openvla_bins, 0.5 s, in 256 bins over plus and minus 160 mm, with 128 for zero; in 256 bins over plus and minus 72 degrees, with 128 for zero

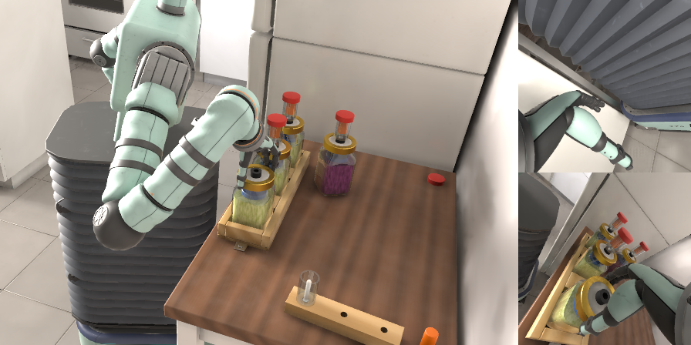R -7 4 1020, -8 83 55, 61 -39 68, 75, tips 13 -5 104, 18 83 105, 3 83 105. L -284 7 1787, -8 83 55, -68 -44 58, 81, tips 13 10 103, 18 -89 104, 3 -89 105. Base. Camera 1521, 8 -83 -55

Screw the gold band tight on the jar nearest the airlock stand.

128 118 120 133 79 95 255 128 123 127 128 133 127 128 132 128 128 128 128 128 128 128 255 128 128 128 128 128 128 128 128 128 128 128 128
